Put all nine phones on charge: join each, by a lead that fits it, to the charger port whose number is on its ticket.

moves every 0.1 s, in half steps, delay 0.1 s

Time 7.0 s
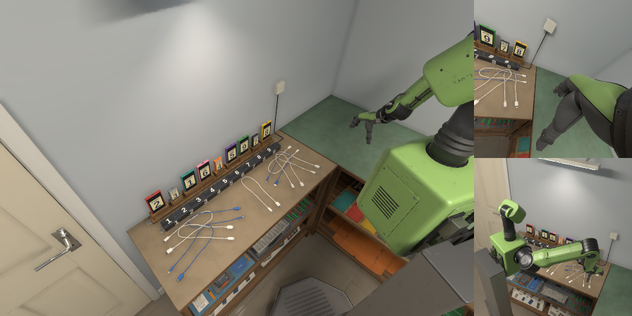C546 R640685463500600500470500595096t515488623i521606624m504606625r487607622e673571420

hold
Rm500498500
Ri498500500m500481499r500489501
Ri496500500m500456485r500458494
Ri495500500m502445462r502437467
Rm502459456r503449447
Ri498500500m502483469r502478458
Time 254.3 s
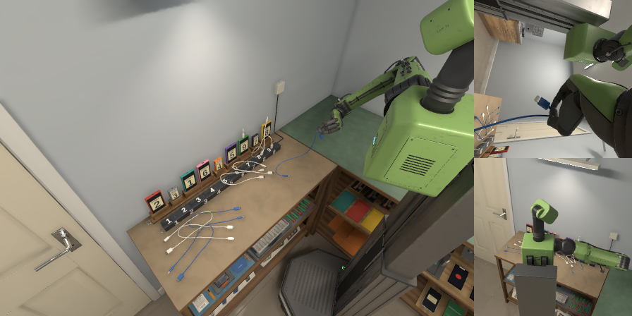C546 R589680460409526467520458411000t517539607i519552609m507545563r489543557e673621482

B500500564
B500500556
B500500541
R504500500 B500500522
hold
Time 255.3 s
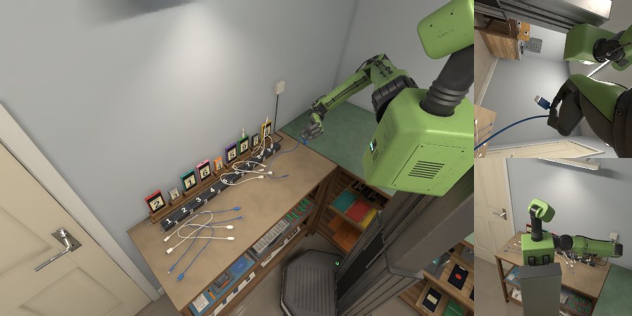C546 R571680451417526450537458417000t517539607i519552609m507545563r489543557e647621489

hold
hold
hold
hold
hold
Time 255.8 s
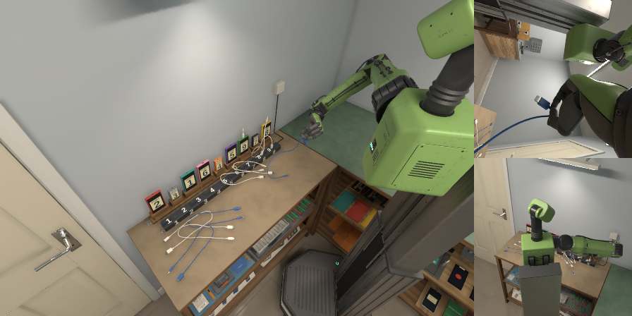C546 R571680451417526451536458417000t517539607i519552609m507545563r489543557e647621489

R479504509508508507500
R457508520519518515500
R430514533530528521500
R415516540535536523500
R409516542536542522500
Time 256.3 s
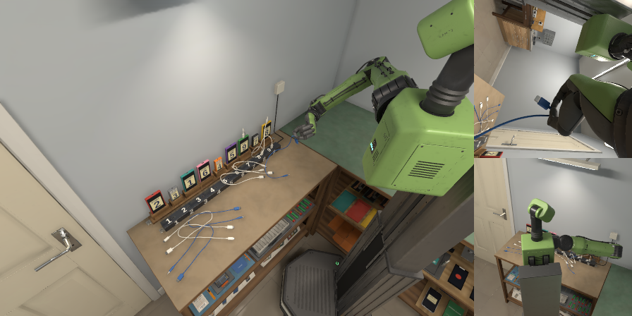C546 R558682457407522470525478406000t517539607i519552609m507545563r489543557e648625488

R413516539536546517500
R419516536530548512500
R427514534524548506500
R436512531520548501500
R444510529514548499500
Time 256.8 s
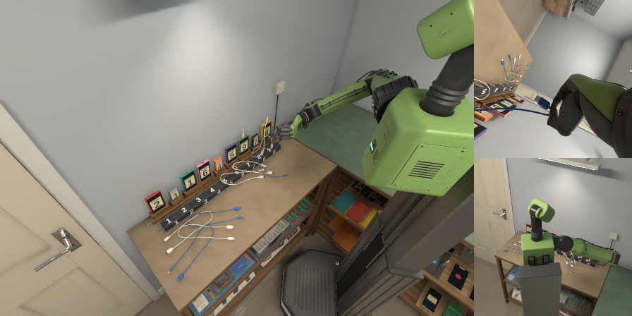C546 R538685468402516514486504401000t517539607i519552609m507545563r489543557e650636483

R449506527508550498500
R452504526502550496500
R456500526497550496500
R458500527496550495500
R461498527492550493500
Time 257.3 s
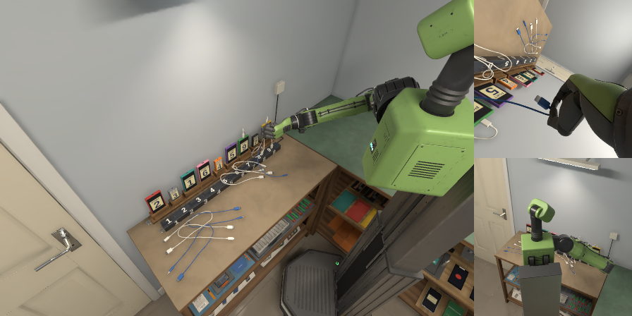C546 R528685477416517551450507414000t517539607i519552609m507545563r489543557e650650475

R464500524488548493500
R473498517488538493500
R481498510489526494500
hold
R497500501498504499500
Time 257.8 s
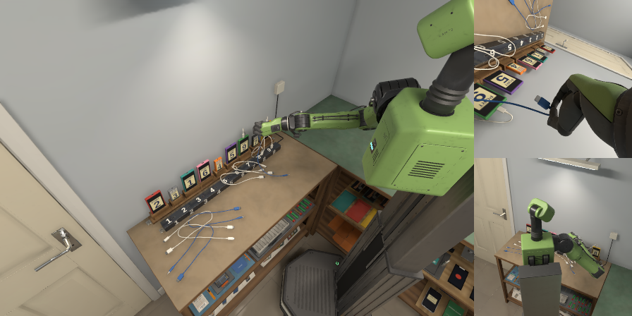C546 R522685482437527573425504434000t517539607i519552609m507545563r489543557e643665464

hold
hold
hold
R498506499e501506503
R500516500e501518503
R500528500e501530503
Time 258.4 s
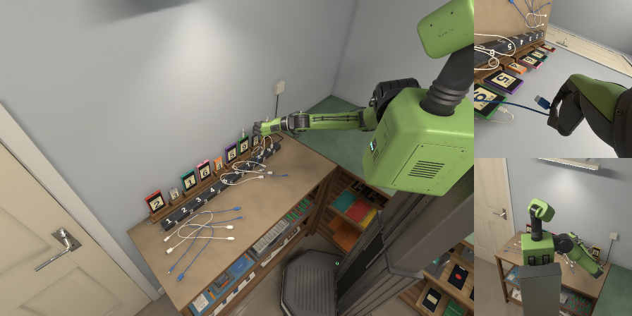C546 R522686482438527574424504435000t517539607i519552608m507545563r489543557e642668464

R500540500e500540500
R500550500e500548496
R498556499e500552491
R498552499e499550493
R498546499e499546497
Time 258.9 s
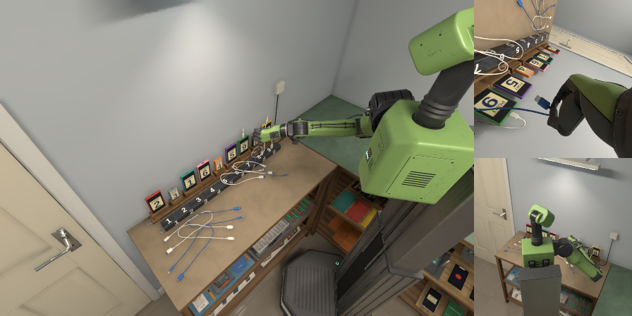C546 R522697482438527574424504435000t517539607i519552608m507545563r489543557e642677463

R500544500e500542500
R501542498e501542503
R501542498e501542503
R500542500e501544503
R500544500e500544500
